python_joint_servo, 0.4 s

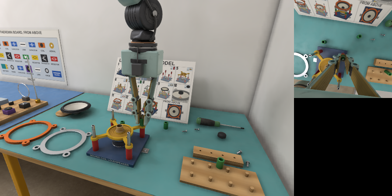R joints 35 32 113 0 35 -35, 593 -397 96, 0 0 -100, 0 -100 0, 18. Torso joints 19. Camera 96 -565 375, 89 27 -36, 30 -95 2
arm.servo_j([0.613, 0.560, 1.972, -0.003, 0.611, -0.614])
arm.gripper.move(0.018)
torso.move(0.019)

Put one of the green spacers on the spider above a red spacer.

arm.servo_j([0.613, 0.560, 1.973, -0.002, 0.608, -0.615])
arm.gripper.move(0.030)
